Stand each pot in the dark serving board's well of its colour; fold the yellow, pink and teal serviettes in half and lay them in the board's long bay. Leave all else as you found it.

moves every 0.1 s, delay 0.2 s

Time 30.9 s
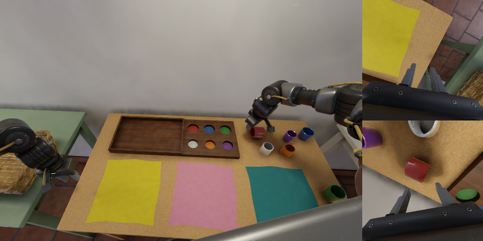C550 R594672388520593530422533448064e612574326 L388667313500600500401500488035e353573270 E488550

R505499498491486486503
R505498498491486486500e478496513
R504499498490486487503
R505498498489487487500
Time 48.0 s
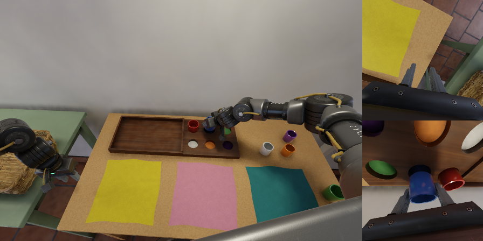C550 R536674393480582554406500465060e600586329 L388666313500600500401500488035e353573270 E488550

R501507498
R500506499
R500507499
R500509499
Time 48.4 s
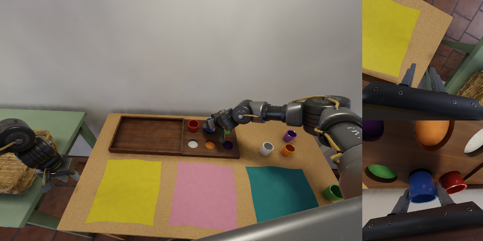C550 R536677392480582554406500465060e599587329 L388666313500600500401500488035e353573270 E488550

R500510499
R500508500e496502501
R500505500
R500502500
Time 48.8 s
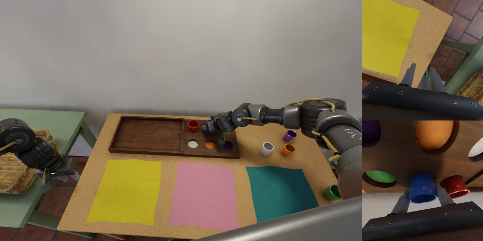C550 R536680392480582554406500465060e598590328 L388666313500600500401500488035e354573270 E488550

R500501500500500500512
hold
hold
hold
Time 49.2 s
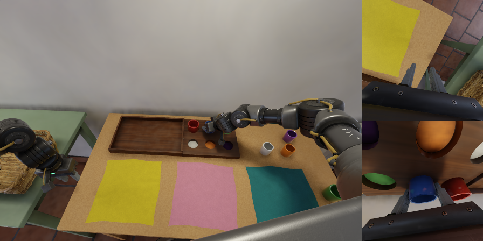C550 R536682392480582554406500465060e597590328 L388666313500600500401500488035e354573270 E488550

R500498500
R500491500
R500481500500500500504
R504469497500501500500
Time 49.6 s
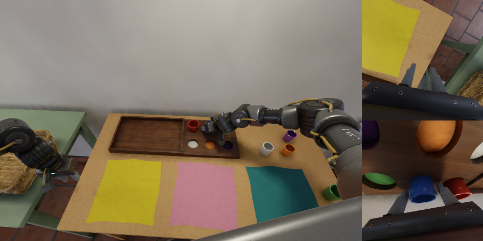C550 R536682392480582554406500465072e597590328 L388666313500600500401500488035e353573270 E488550

R510463492499502500500
R526473482497504501500e530479492
R540487472496506501500
R550499465495507501500
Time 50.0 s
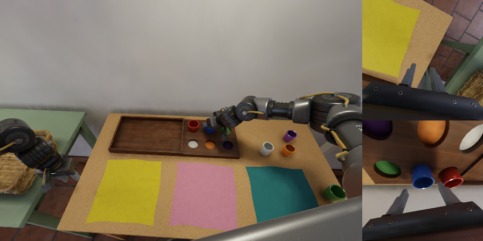C550 R539669390481582554406500467076e603584328 L388667313500600500401500488035e354573270 E488550

R551502464495508501503
R552502464495508500500
R551503464495508500500e535488471
R550502465495508500500e534486470
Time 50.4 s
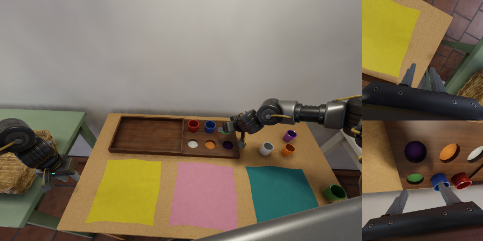C550 R558668377485585550403497477079e618579320 L388666313500600500401500488035e353573270 E488550

R550502465495509501500e532486468
R551502464496509500500e531487465
R551503464496508500500e529484465
R551503464496508500503
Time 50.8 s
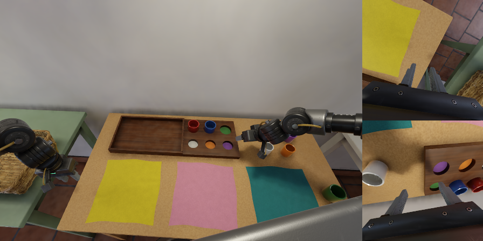C550 R579669363490588546401495489079e632574307 L388667313500600500401500488035e354573270 E488550

R550502465496509500500
R550502464496509500500
R550502464496509500500
R550502465497508500500
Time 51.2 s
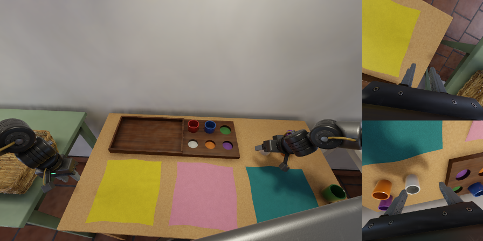C550 R597670350495590542400495499081e643568293 L388667313500600500401500488035e353573270 E488550

R551502465497508499500
R551502464497509499500
R551502464496509499503
R550501465497509499500
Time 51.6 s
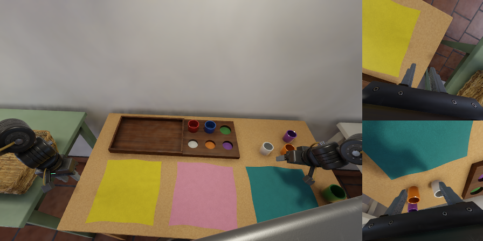C550 R617671336500592538401495511082e650561279 L388667313500600500401500488035e353573270 E488550

R550501465497509499500
R550502464497509499500
R549502465497508499500
R544501469498508499500
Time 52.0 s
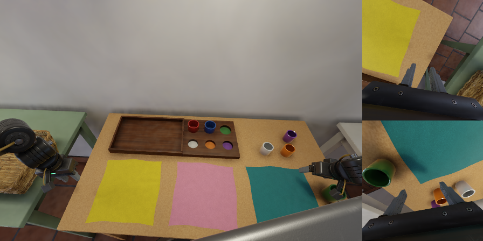C550 R637671321506594534403497524085e653553269 L388667313500600500401500488035e353573270 E488550

R536501475498507499500e502493488
R527501481499505499500e501496491
R518501488499503500500e501498493
R510500493e500499498
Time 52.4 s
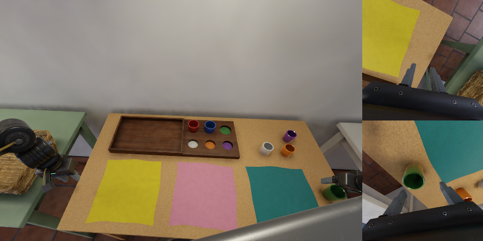C550 R656672308511595529407500536085e654548263 L388667313500600500401500488035e353573270 E488550

Re500499500
hold
hold
hold
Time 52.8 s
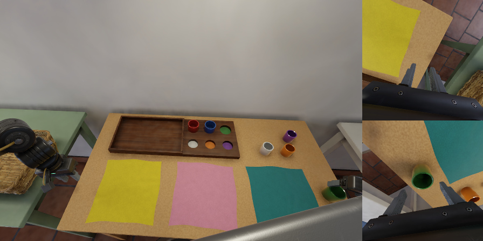C550 R660672305511595528407500537085e654548261 L388666313500600500401500488035e353573270 E488550

R499508500
R498516500500500500493
R498524500
R498526500500500500490
R499523500
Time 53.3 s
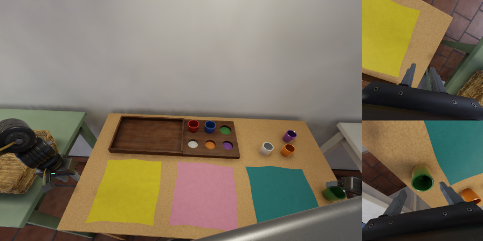C550 R660674306511595528407500537085e654550263 L388667313500600500401500488035e354573270 E488550

R500516500
R500508500
hold
R499500499
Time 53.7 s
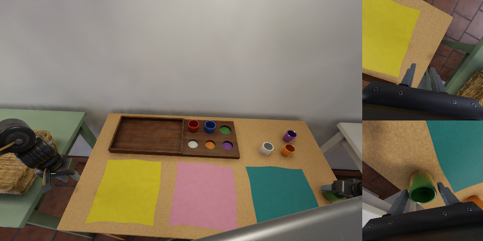C550 R659684305511595528407500537074e653557269 L388667313500600500401500488035e353573270 E488550

R499500499500500499478
hold
R500500500
hold
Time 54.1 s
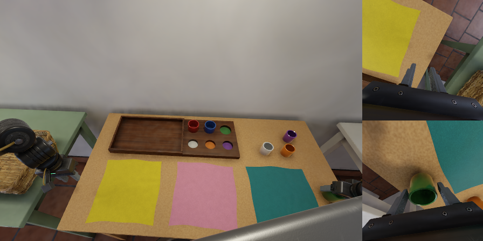C550 R659685305512595528407500537072e653557270 L388667313500600500401500488035e353573270 E488550

R500498500
R500491500
R500481500500500500490
R500467501
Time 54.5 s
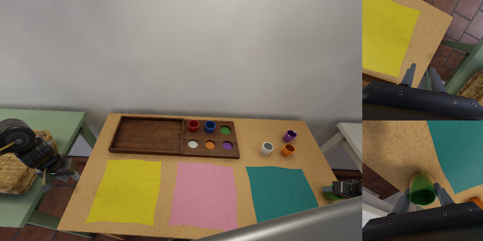C550 R659685305512595528407501537060e653557270 L388667313500600500401500488035e353573270 E488550

R497458502
R487457511500498501500
R475466520500496501500
R464480531500493500500
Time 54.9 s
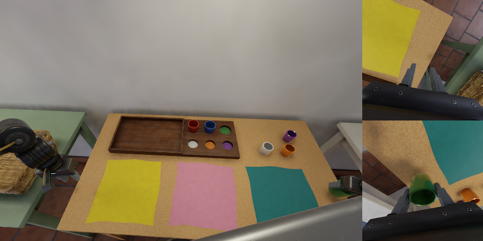C550 R658671306512595528407501537059e654549262 L388667313500600500401500488035e353573270 E488550

R457492537499492500500
R454499541499491500500
R453500541500491500500
R453499540500491500500
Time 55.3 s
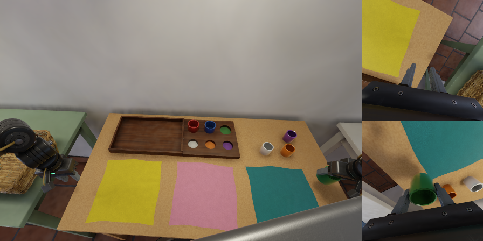C550 R644664318509595529404500528059e654547262 L388667313500600500401500488035e353573270 E488550

R452499540500492500500
R452499540500492500500
R452499541500491501500
R453499541500491501500e482519542
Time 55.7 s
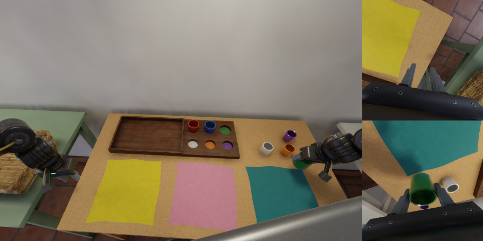C550 R625664335505595529401501516059e652556275 L388667313500600500401500488035e353573270 E488550

R454499539500491500500e478517544
R453498540500491499500e475518544
R452499539500491500500e473518542
R453499540500492500500e470515542
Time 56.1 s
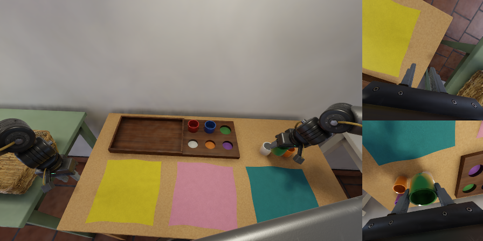C550 R609664349502595530400500505059e645564291 L388666313500600500401500488035e353573270 E488550

R453499540501492500500e467513541
R453498539501492500500e465511539
R453499539501491500500e463510537
R454498539501491500500e461506536
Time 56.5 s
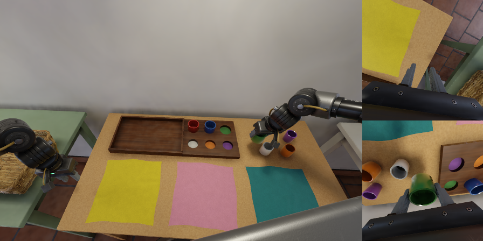C550 R587664367498595530400500492059e633571308 L388666313500600500401500488035e353573270 E488550

R453499539501491500500e458507534
R457504537501492500500e458508530
R460511533501493500500
R474521522501495500500
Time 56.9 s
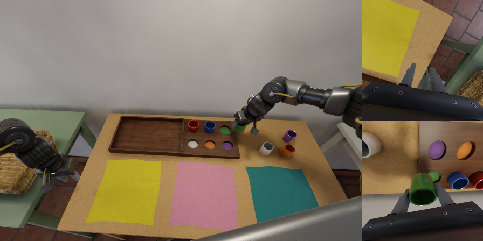C550 R571663381495595530402500481059e617574322 L388667313500600500401500488035e353573270 E488550

R486528511
R497527503
R501520500
R501510499
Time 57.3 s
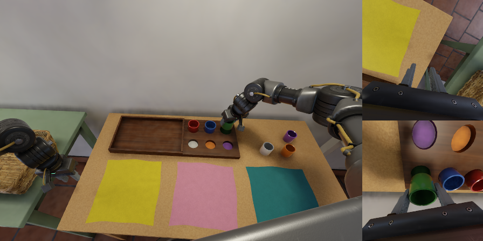C550 R559672391492595530403500474059e604579329 L388667313500600500401500488035e354573270 E488550

R501504499
hold
hold
hold
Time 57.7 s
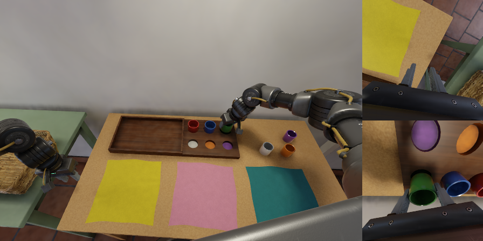C550 R559677391492595530403500474059e602583329 L388667313500600500401500488035e353573270 E488550

R501504499
R501509498
R500512498
R500512499
R500509499
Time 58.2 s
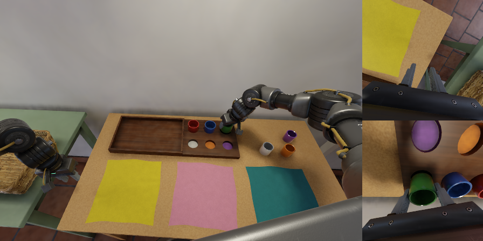C550 R559678391492595530403500474059e602584329 L388667313500600500401500488035e353573270 E488550

R500505499
R500502500
R500501500500500500513
hold
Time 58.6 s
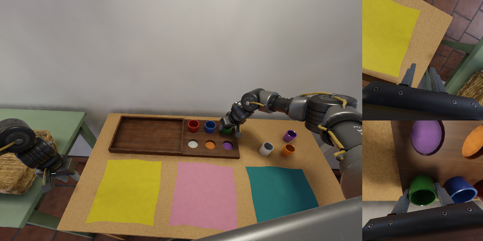C550 R559682390492595530403500474059e601586328 L388667313500600500401500488035e353573270 E488550

hold
hold
R500499500
R500493500
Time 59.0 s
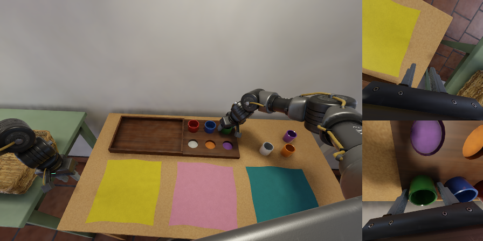C550 R559682390492595530403500474072e601586329 L388667313500600500401500488035e354573270 E488550

R500484499500500500503
R502471498e511481502
R506464496500501500500
R522471487500503500500
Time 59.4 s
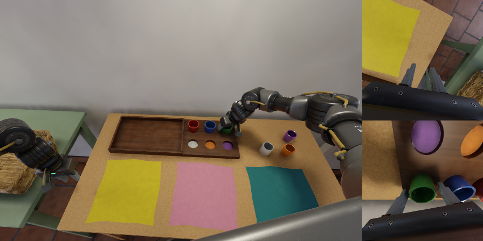C550 R559680390492595530403500474075e602585329 L388667313500600500401500488035e353573270 E488550

R536487476499505500500
R546498470499507500500
R548503469500507500500
R549505468500507500500
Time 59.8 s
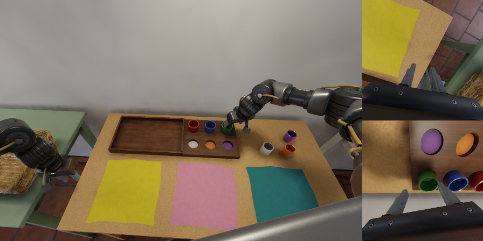C550 R567669385494595530402501478075e612578325 L388667313500600500401500488035e354573270 E488550

R547505468500507500500
R546504469500507500500
R544504470500507500500
R539503474500506501500e523488474
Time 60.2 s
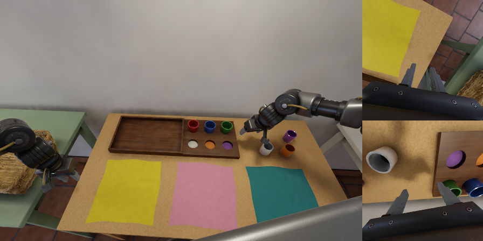C550 R586670373497595531401501488075e627576312 L388666313500600500401500488035e353573270 E488550

R533503479500505501500
R524502484500503500500
R516502489499502500500
R508501495
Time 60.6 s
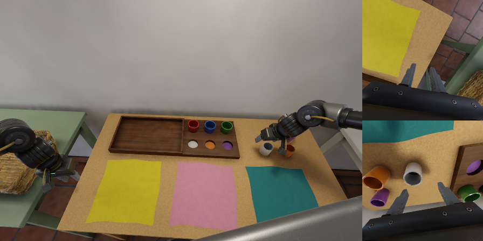C550 R602672362499595531400500496075e637572301 L388667313500600500401500488035e353573270 E488550

hold
hold
hold
R498507500
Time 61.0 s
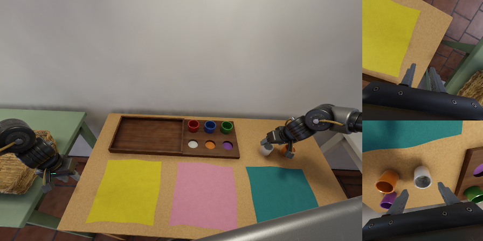C550 R606673359499595530400500498075e640571298 L388667313500600500401500488035e353573270 E488550

R497515500501500499492
R498523500
R499526500500500500489
R500522500
R500516500
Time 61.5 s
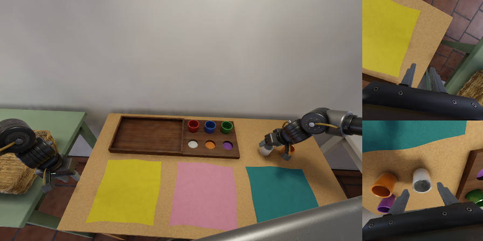C550 R606678359500595531400501498067e638574300 L388667313500600500401500488035e354573270 E488550

R500508499
hold
hold
R500500500500500500478
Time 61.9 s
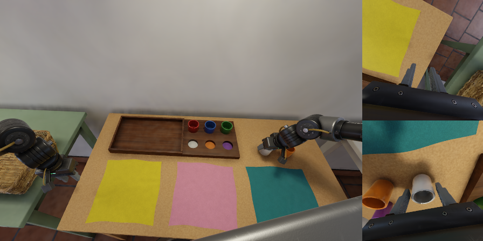C550 R606685359499595531400500498064e636578301 L388667313500600500401500488035e353573270 E488550

hold
hold
hold
hold
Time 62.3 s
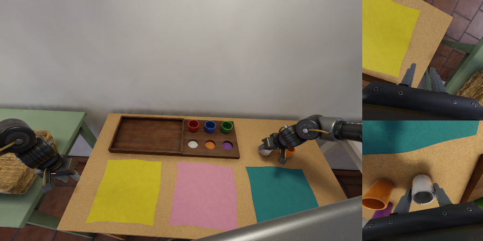C550 R606685359499595531400500498049e636578301 L388667313500600500401500488035e353573270 E488550

hold
R500498500
R500492500500500500490
R498483500
R491472501500499500500
R481467502500498500500
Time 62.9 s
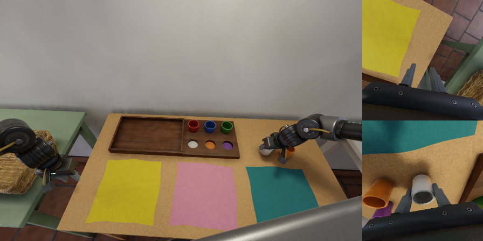C550 R606684359499595531400500498049e636577300 L388667313500600500401500488035e353573270 E488550

R465475503500495500500
R451487504499493500500e484503522
R443496506499492500500e476508529
R442498506499491500500e472510530
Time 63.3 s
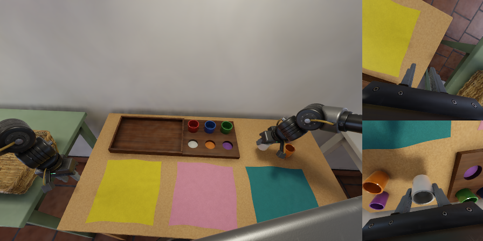C550 R596673360498595531400500493049e637573302 L388667313500600500401500488035e353573270 E488550

R442499505500491500500e470511529
R442499504500491500500
R442499505500492500500
R442499506500492500500
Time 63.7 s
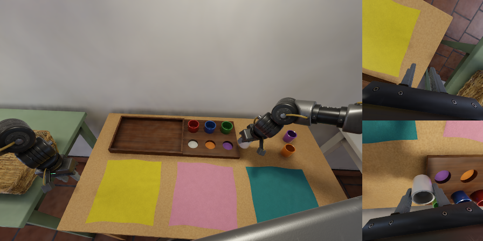C550 R573672362495595530402500482049e627577313 L388667313500600500401500488035e353573270 E488550

R441499505500492500500
R442499505500491500500e458508525
R442499505500491500500e456506524
R443499505500492500500e455505522
